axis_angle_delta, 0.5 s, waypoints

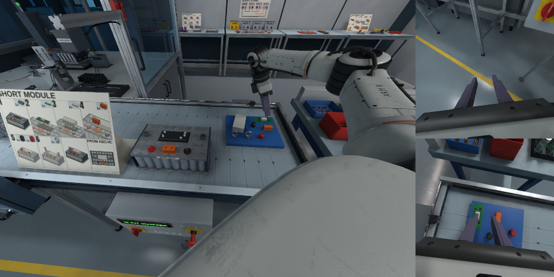R 434 -624 945, -26 -30 -92, -78 63 1, 38. L 234 358 585, 64 0 -77, 0 -100 0, 44. Base. Head -36 45. Camera 136 -48 1332, 57 -42 -71, -59 -81 0

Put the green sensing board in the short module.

right position: 1.2 -2.7 -3.6; rotation: -0.48 -0.76 0.44 0.9; gripper: 3.8
left position: 0.0 0.0 0.0
base: 0.0 0.0 0.0
